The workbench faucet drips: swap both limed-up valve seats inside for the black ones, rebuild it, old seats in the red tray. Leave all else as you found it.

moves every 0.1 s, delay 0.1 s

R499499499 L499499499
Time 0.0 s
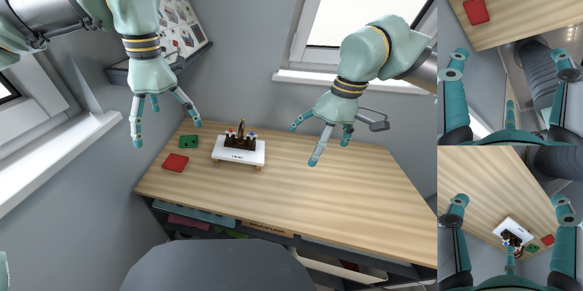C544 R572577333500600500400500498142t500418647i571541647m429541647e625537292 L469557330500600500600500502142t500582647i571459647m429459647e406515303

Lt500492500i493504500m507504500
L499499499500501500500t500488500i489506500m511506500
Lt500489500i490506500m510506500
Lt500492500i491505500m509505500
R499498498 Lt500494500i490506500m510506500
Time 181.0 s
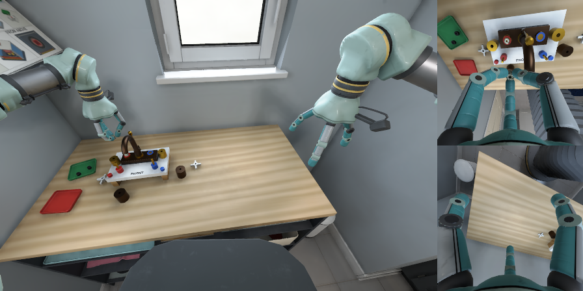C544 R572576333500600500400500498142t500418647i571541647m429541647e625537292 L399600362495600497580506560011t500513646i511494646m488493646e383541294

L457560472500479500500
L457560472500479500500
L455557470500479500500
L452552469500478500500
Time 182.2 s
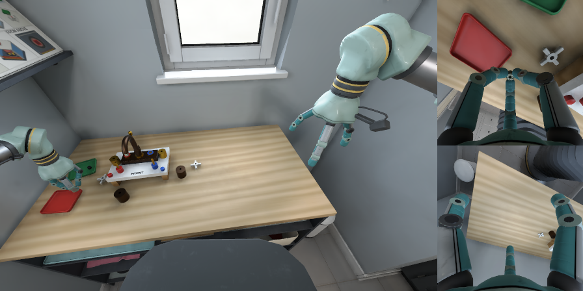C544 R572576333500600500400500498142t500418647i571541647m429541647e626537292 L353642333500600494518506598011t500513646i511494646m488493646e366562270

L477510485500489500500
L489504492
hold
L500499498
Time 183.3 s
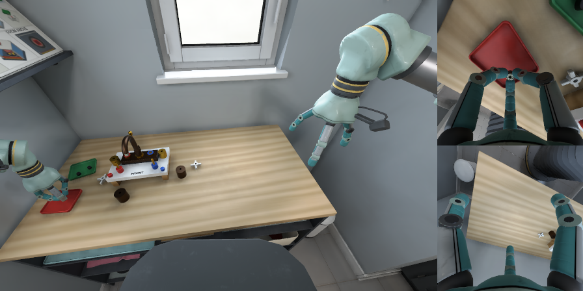C544 R572576333500600500400500498142t500418647i571541647m429541647e626537292 L346647329501600494505506600011t500513646i511494646m488493646e366564269

hold
hold
hold
L502504499
L502509499
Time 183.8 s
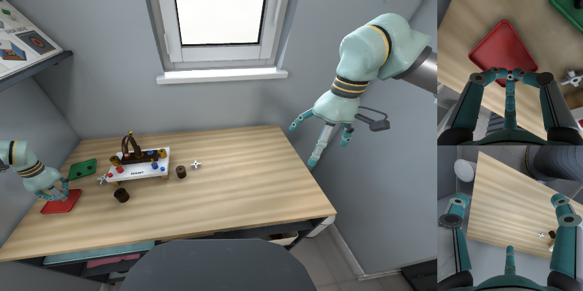C544 R572576333500600500400500498142t500418647i571541647m429541647e626537292 L346647329501600494505506600011t500513646i511494646m488493645e366564269

L502514499
L501514499t500494497i490504495m510505495
L501510499t500498499i497502498m503502498
L501505499501501501500t500501500i501500500m499500500
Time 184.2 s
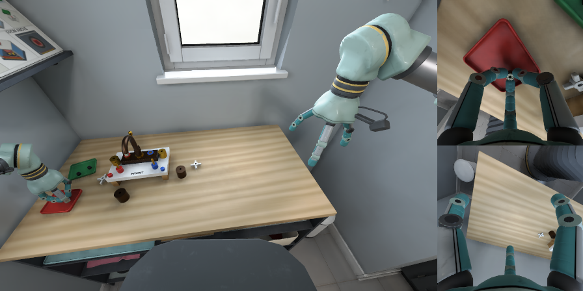C544 R572576333500600500400500498142t500418647i571541647m429541647e626537292 L346651329501600494505506600012t500514646i511493646m487493646e367566270

Lt500502500i502499500m498499500
L501497499500502500500t500503500i503498500m498498500
L501489499500501500500t500503500m498498500
L503480501500499500500i503498500
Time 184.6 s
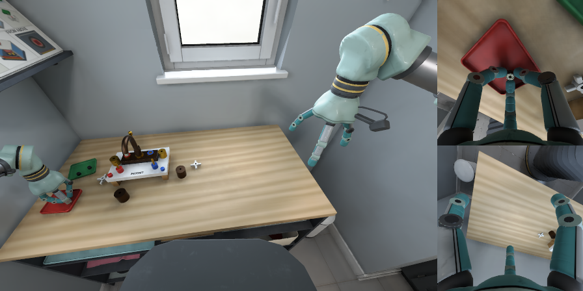C544 R572576333500600500400500498142t500418647i571541647m429541647e626537292 L346652329500600494507506600017t500516646i514492646m485492646e367566270

L512470508500490500500t500502500
L524464517500479500500i502499500m499499500
L538464529500467500500t500502500
L548467538500457500500t500501501m499499501
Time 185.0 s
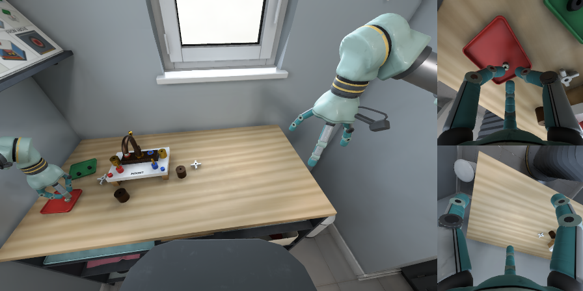C544 R572576333500600500400500498142t500418647i571541647m429541647e626537292 L350644332501600494495506600022t500519646i516491646m484490646e366564269

L554469543500452500500
L556469544500449500500
L557467544500449500500
L557467544500448500500
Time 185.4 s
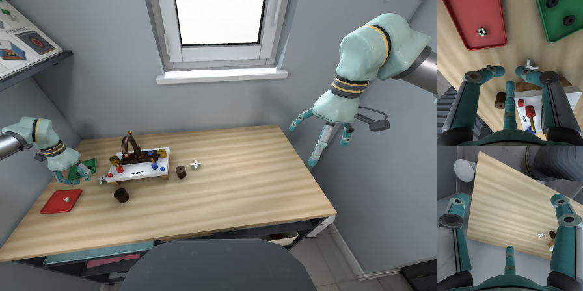C544 R572576333500600500400500498142t500418647i571541647m429541647e625537292 L367634346504600496443506582024t500520647i517490646m483490647e371561279

L558469545500448500500
L558474545500447500500
L559479546500447500500
L557484544500448500500
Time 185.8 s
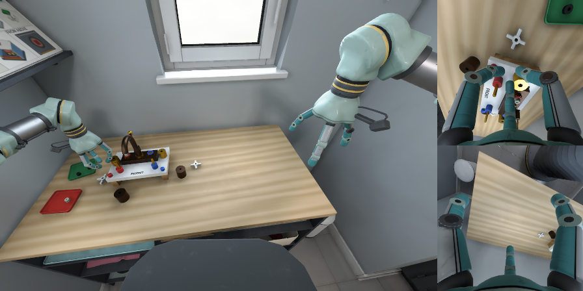C544 R572576333500600500400500498142t500418647i571541647m429541647e625537292 L384625361506600498409506541023t500520647i517490646m483490647e380559291

L549488537500455500500
L538491528500465500500
L524494517500477500500
hold
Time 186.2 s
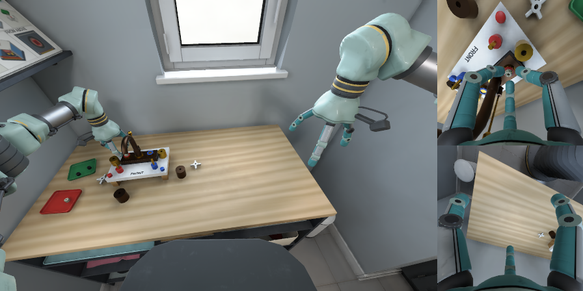C544 R572576333500600500400500498142t500418647i571541647m429541647e625537291 L397623371506600500400506501023t500520647i517490646m483490647e388559300

hold
hold
hold
hold
hold
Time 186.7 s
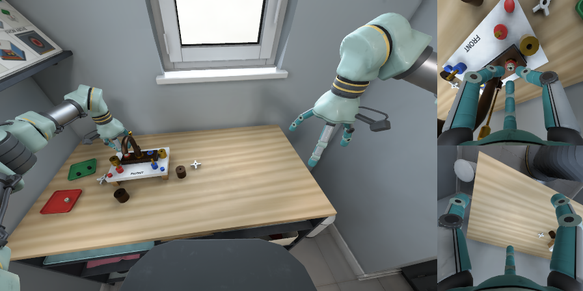C544 R572576333500600500400500498142t500418647i571541647m429541647e625537292 L398622372506600501400506496023t500520647i517490646m483490647e389559301

hold
hold
L500499498
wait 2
L499505497
L499512497
L499517497
L500518498t500495500i497502500m504503500
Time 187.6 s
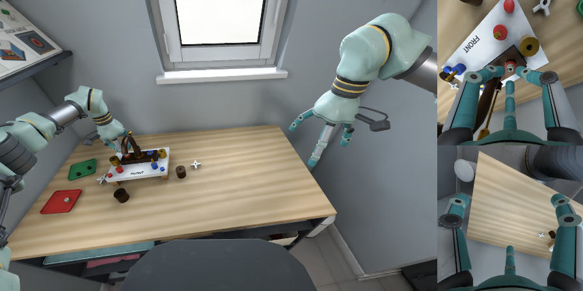C544 R572576333500600500400500498142t500418647i571541647m429541647e625537292 L398624372506600501400506496023t500520647i517490646m483490647e389560301

L500513498501501500500t500494500i496502501m505503500
Lt500494500m505503500
L500502498501502500500t500496500i495503500m504503500
Lt500497498i495503497m505503497
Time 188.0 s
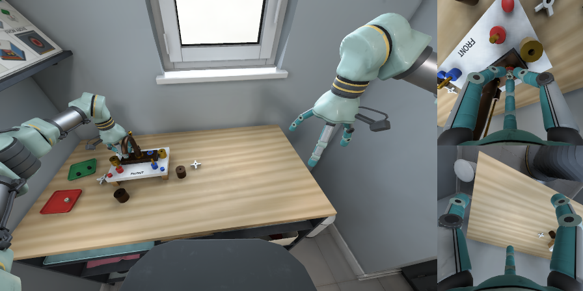C544 R572576333500600500400500498142t500418647i571541647m429541647e625537292 L398629372506600501400506497014t500514647i514492647m487492647e389563300

L501500498500502500500t500493496i491505494m510506494
L501498498m509505494
L499488497t500492496i491506495m512507493
L494478494t500491496i488507494m514508492
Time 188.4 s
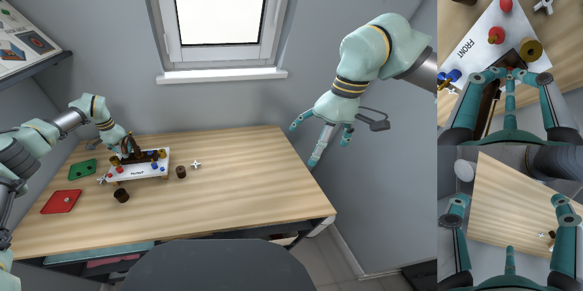C544 R572576333500600500400500498142t500418647i571541647m429541647e625537292 L398629372506600501400506499012t500513646i512493646m487493647e389563300

L478477482500495500500m515507492
L460486470500490500500t500490495i488507493m514507492
L446500459500486500500
L440512455500484499500
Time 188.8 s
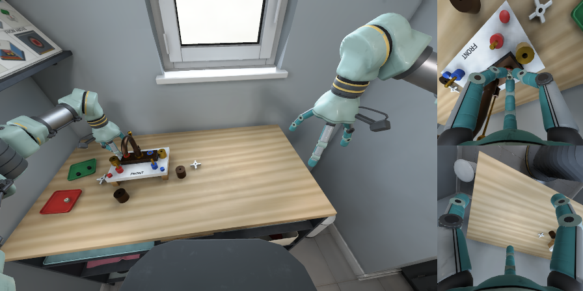C544 R572576333500600500400500498142t500418647i571541647m429541647e625537291 L393624368506600501400506495011t500512646i512493646m488493646e384560296

L439523454500484499500
L440529455500484500500
L440531456500485500500
L440531455500484500500
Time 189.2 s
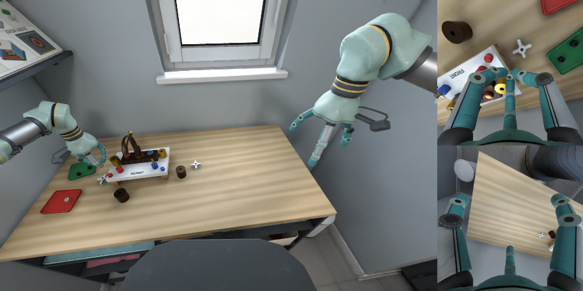C544 R572576333500600500400500498142t500418647i571541647m429541647e626537292 L373631354506600502403506477011t500512646i512493646m488493646e372564280

L439529454500484500500
L438526453500484500500
L438523453500484501500
L440521455500484501500
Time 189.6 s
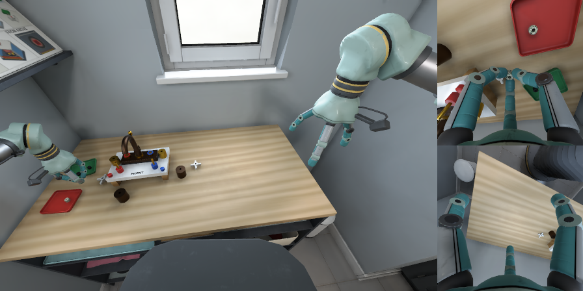C544 R572576333500600500400500498142t500418647i571541647m429541647e626537292 L357639342506600503407507463011t500512646i512493646m488493646e368566272

L449517461500487501500
L460513470500490500500
L476507481500494500500
L488502490
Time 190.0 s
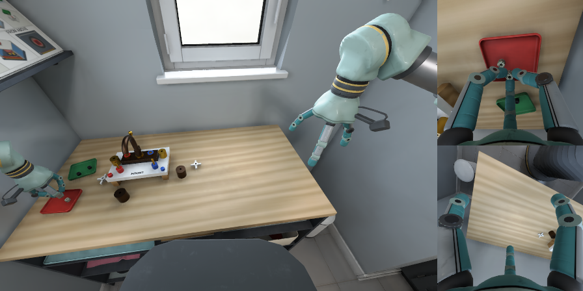C544 R572576333500600500400500498142t500418647i571541647m429541647e626537292 L339646329505600504414506449011t500512646i512493646m488493646e365568265

hold
hold
L501498498
hold
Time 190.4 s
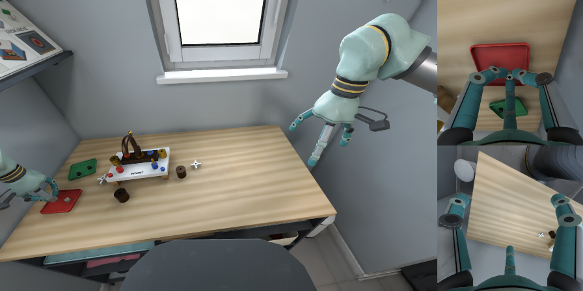C544 R572576333500600500400500498142t500418647i571541647m429541647e626537292 L337646328505600504415506447011t500512646i512493646m488493646e365568265

hold
Li488506493
hold
hold
hold
hold
L502498499
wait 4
Le502505502
Le503509500
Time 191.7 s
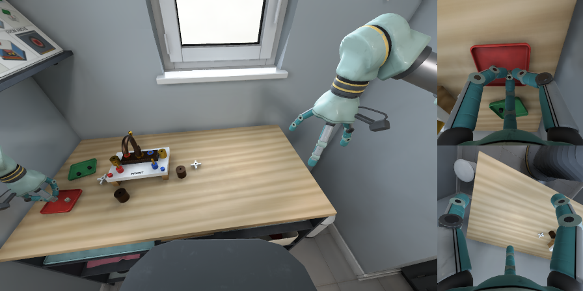C544 R572576333500600500400500498142t500418647i571541647m429541647e626537292 L337646328505600504415506447011t500512646i512493646m488493646e365568264

Le503513501
L502498499e504515501
Le504516501
Le505517500
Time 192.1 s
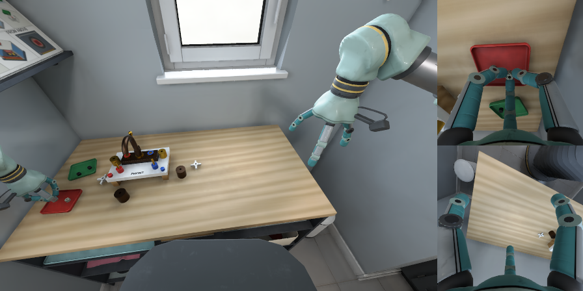C544 R572577333500600500400500498142t500418647i571541647m429541647e626537292 L337646328505600504415506448011t500512646i512493646m488493646e365572264

Le505517501
Le505516503
Le506517503
Le507517503
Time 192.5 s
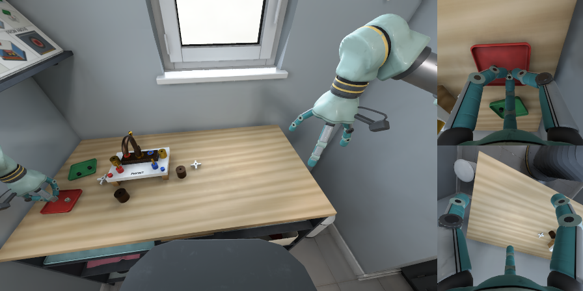C544 R572576333500600500400500498142t500418647i571541647m429541647e626537292 L337646328505600504415506448011t500512646i512493646m488493646e366577263

Le507518504
Le508518505
Le509518505
Le509517506
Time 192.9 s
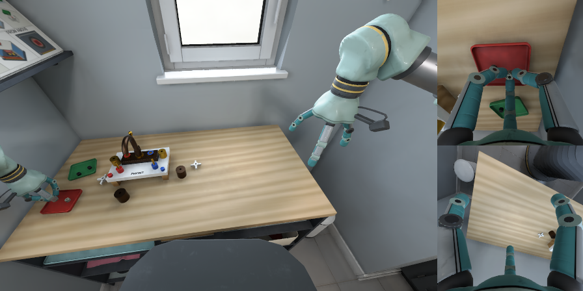C544 R572576333500600500400500498142t500418647i571541647m429541647e626537292 L337646328505600504415506448011t500512646i512493646m488493646e368582264

Le510517507
hold
Le507511506
hold
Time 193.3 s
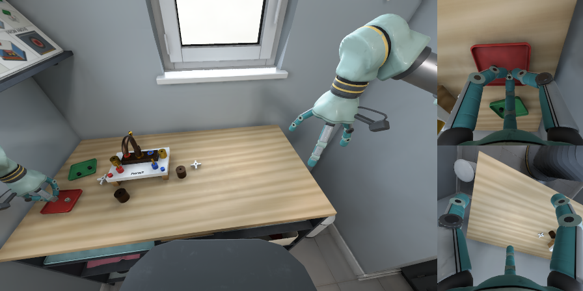C544 R572577333500600500400500498142t500418647i571541647m429541647e626537292 L337646328505600504415506447011t500512646i512493646m488493646e370586265

hold
L501498499
hold
Li488505494m514508492
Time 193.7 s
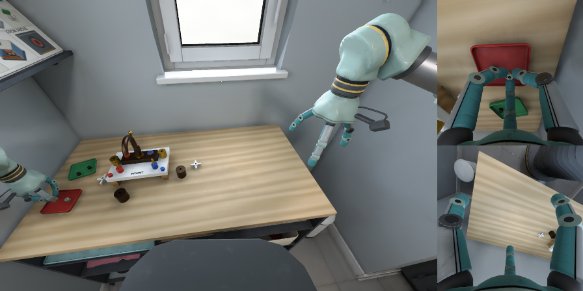C544 R572576333500600500400500498142t500418647i571541647m429541647e626537292 L337646328505600504415506447011t500512646i512493646m488493646e371587265

hold
L501500499
L500506498
L499511498e503500503
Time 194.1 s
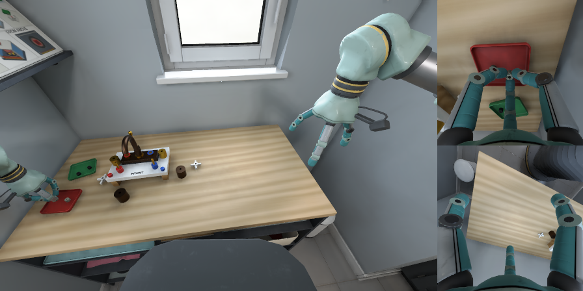C544 R572576333500600500400500498142t500418647i571541647m429541647e626537292 L337647328505600504415506447011t500512646i512493646m488493646e371587265

L500515497e502501503
L500513498t500494497i493504496m509505495e503500503
L501508498t500499499i499501499m502501499e502500503
Lt500501500i501499500m499499500e501499503
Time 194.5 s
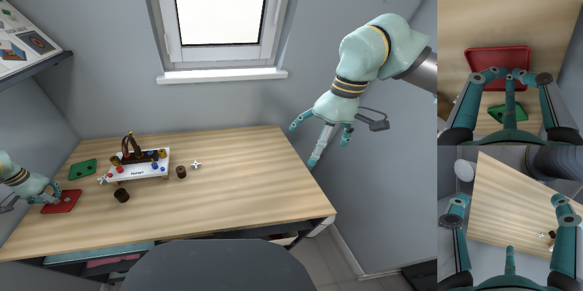C544 R572576333500600500400500498142t500418647i571541647m429541647e626537292 L336651327505600504415506447012t500513646i513493646m488493646e371588265

L501500499501501501500t500502500i502499500m498499500
L501497499t500503500i503498500m497498500
L501491498t500504500e496493500
L505483497500501500500m498499500e493487493
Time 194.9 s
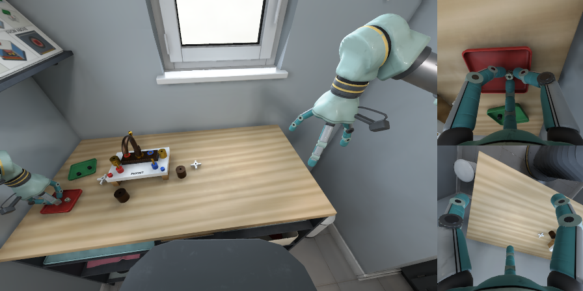C544 R572576333500600500400500498142t500418647i571541647m429541647e626537292 L336651327505600504415506448019t500516646i516491646m485491646e370587265

L517473491t500503500m498499500
L533470484
L551473475i501500500
L564479470
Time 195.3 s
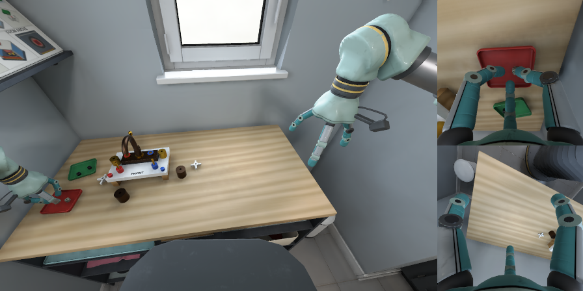C544 R572576333500600500400500498142t500418647i571541647m429541647e626537292 L343644324504600504414506449023t500519646i516490646m483490646e366583255

L571483466
L574485465
L574486465t500501500
L574487465e495492474
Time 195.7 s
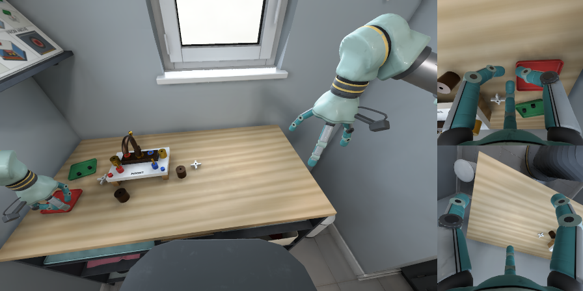C544 R572576333500600500400500498142t500418647i571541647m429541647e626537292 L361640317504600504414505449023t500519646i517490646m483490646e362580245

L573487465
L573487465
L571486466
L566487468
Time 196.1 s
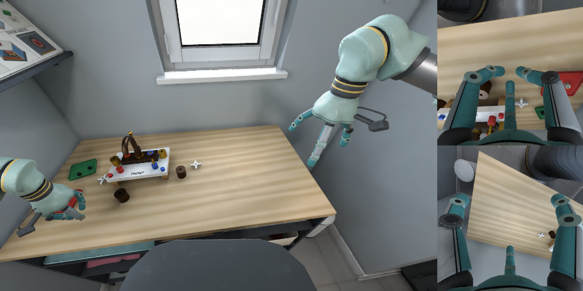C544 R572577334500600500400500498142t500418647i571541647m429541647e625537292 L386636306504600504414506449024t500520646i517490646m483490646e360577236

L555489473
L540492480
L524495488
hold
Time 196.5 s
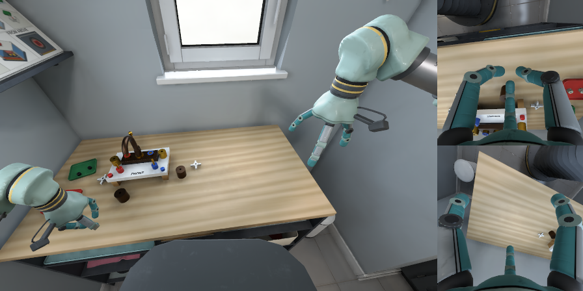C544 R572577334500600500400500498142t500418647i571541647m429541647e625537293 L400634299504600504414506449024t500520646i517490646m483490646e361578237

hold
hold
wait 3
L500499498
L499499498
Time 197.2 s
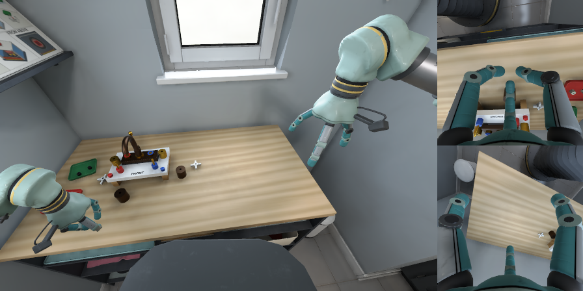C544 R572577334500600500400500498142t500418647i571541647m429541647e625537292 L402634299505600504414506449024t500520646i517490646m483490646e361579237

hold
L499499498
hold
hold
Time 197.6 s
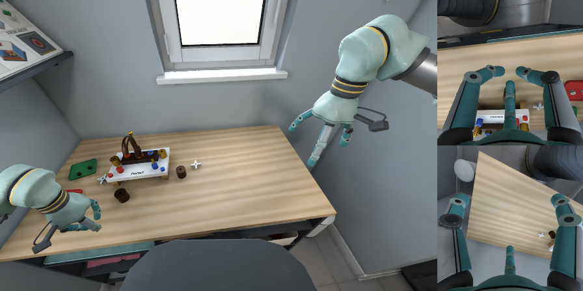C544 R572577334500600500400500498142t500418647i571541647m429541647e625537292 L401634298505600504414506449024t500520646i517490646m483490646e361579237

hold
B500501498
B499505488
B497511472
B496517455
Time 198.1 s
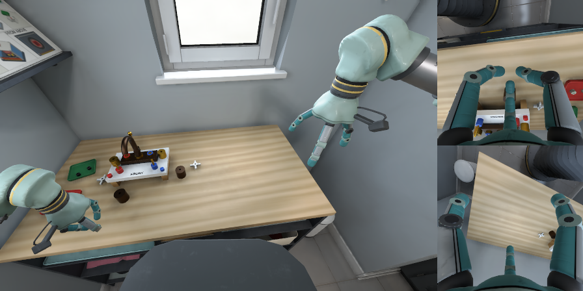C544 R571577333500600500400500498142t500418647i571541647m429541647e625537290 L401634298505600504414506449024t500520646i517490646m483490646e360579238

B495522442
B495526432
B495528427
B495528428
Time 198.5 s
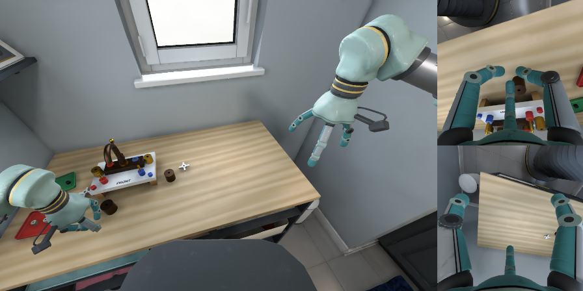C544 R572577334500600500400500498142t500418647i571541647m429541647e625537289 L401634298505600504414506449024t500520646i517490646m483490646e360579240

B495526433
B496522441
B497517454
B497511470
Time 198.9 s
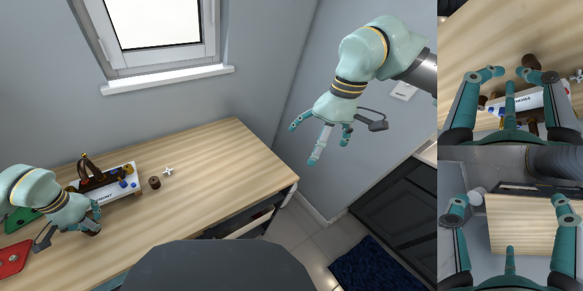C544 R572577334500600500400500498142t500418647i571541647m429541647e626537291 L401634299505600504414506449024t500520646i517490646m483490646e361579239

B498505487
hold
hold
hold
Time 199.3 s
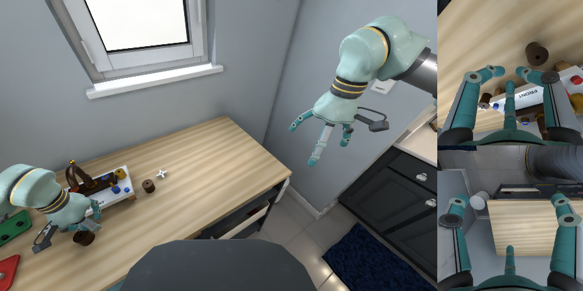C544 R572577334500600500400500498142t500418647i571541647m429541647e626537293 L401634298505600504414506449024t500520646i517490646m483490647e361579237

hold
hold
hold
hold
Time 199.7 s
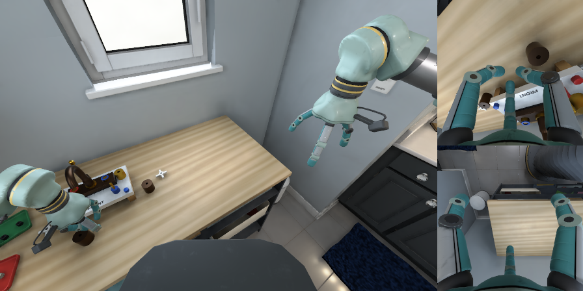C544 R572577334500600500400500498142t500418647i571541647m429541647e625537292 L401634298505600504414506449024t500520646i517490646m483490647e361579236

hold
hold
L508502503
L516506508
L529511516
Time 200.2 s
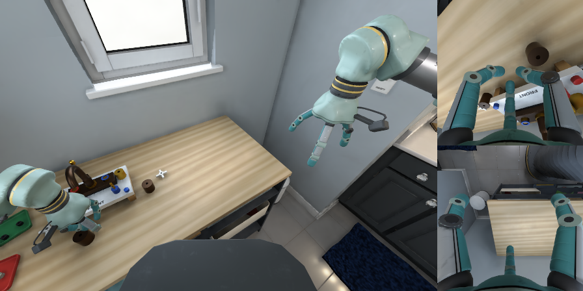C544 R572577334500600500400500498142t500418647i571541647m429541647e625537292 L402634299505600504414506449024t500520646i517490646m483490646e361581238

L537514522
L538514522
L533511519e516521536
L521506511
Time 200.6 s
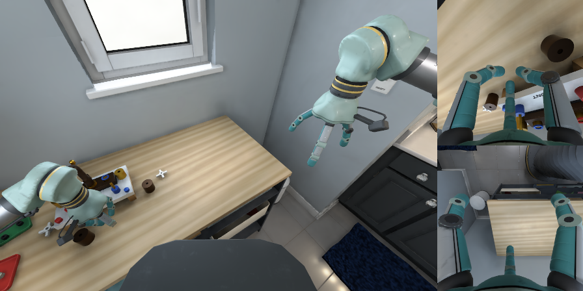C544 R572577334500600500400500498142t500418647i571541647m429541647e625537292 L412638305505600504414506449024t500520646i517490646m483490647e367591249

L511502505
hold
hold
hold
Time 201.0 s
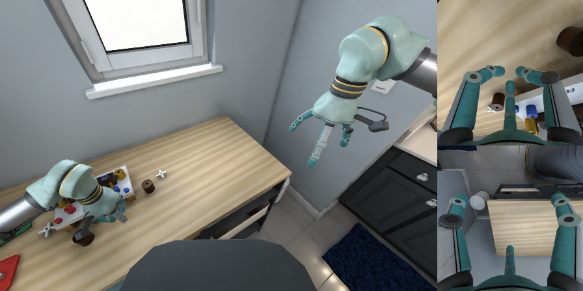C544 R572577333500600500400500498142t500418647i571541647m429541647e625537292 L416640307505600504414506449024t500520646i517490646m483490647e368591252

hold
hold
L498499499 B501498500
L495499498 B501495500
L491499496 B502491501
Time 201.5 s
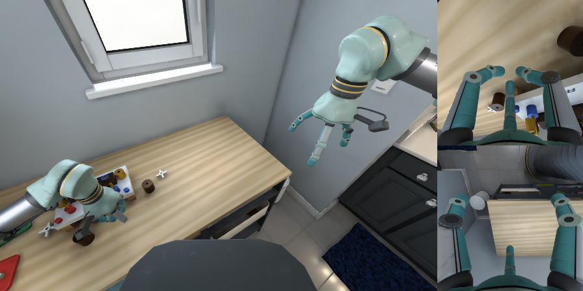C544 R572577333500600500400500498142t500418647i571541647m429541647e626537292 L416640307505600504414506449024t500520646i517490646m483490647e368591252

L489499496 B503489501
L487498495 B504487501
L485499495 B504487501
L485499495 B503488501
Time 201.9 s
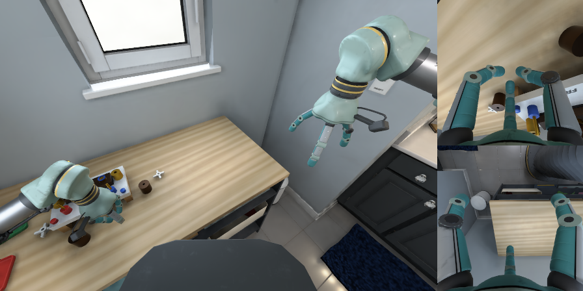C544 R572577334500600500400500498142t500418647i571541647m429541647e626537293 L412640306505600504414506449024t500520646i517490646m483490647e366589249

L487499495 B502491501
L490499496 B501495500
hold
hold
